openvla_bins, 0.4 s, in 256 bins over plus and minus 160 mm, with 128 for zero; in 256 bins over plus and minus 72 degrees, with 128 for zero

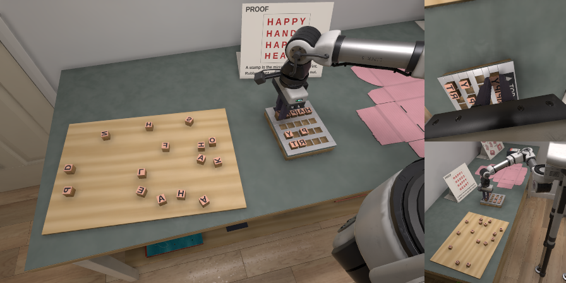R 206 -88 730, 0 57 82, -23 -80 55, 19. Base. Camera 612, 0 -56 -83

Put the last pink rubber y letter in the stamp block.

128 132 134 128 128 128 0 128 128 128
